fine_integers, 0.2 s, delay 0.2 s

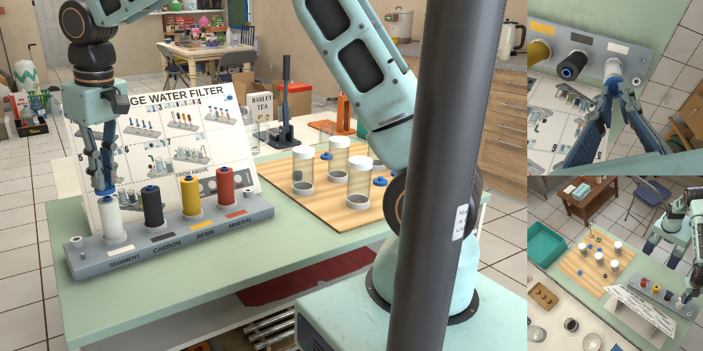R 499 339 170, 12 7 -99, -56 83 -1, 12. Base. Camera -299 415 483, 81 -43 -39, -47 -88 -2
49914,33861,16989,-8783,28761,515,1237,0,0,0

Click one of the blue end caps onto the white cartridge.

49979,33719,16034,-8907,28727,522,0,1,4,0
